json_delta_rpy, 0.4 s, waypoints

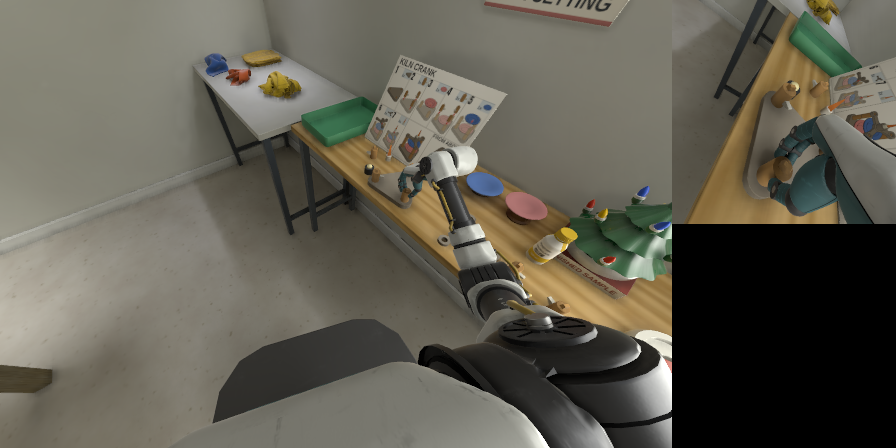R 539 -419 62, 1 -1 -100, 98 19 1, 22, tips 16 31 123, 23 68 125, 6 67 124, -10 43 56, -22 42 51. Base. Camera 64 -25 615, 59 -16 -79, -27 -96 0

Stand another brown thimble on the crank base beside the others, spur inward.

{"arm": {"position": {"x": -0.1, "y": 0.0, "z": -0.8}, "rotation": {"roll": 0.0, "pitch": 0.1, "yaw": 0.0}, "grip": 0.22, "thumb": {"thumb_x": 0.2, "thumb_y": -1.2, "thumb_z": 0.1}, "index": {"index_x": -0.4, "index_y": 1.0, "index_z": 0.0}, "middle": {"middle_x": 0.0, "middle_y": 0.6, "middle_z": 0.1}, "ring": {"ring_x": -0.1, "ring_y": 0.3, "ring_z": -0.2}, "little": {"little_x": 0.8, "little_y": -1.3, "little_z": 1.3}}, "base": {"forward": 0.0, "left": 0.4, "turn_left": 0.0}}
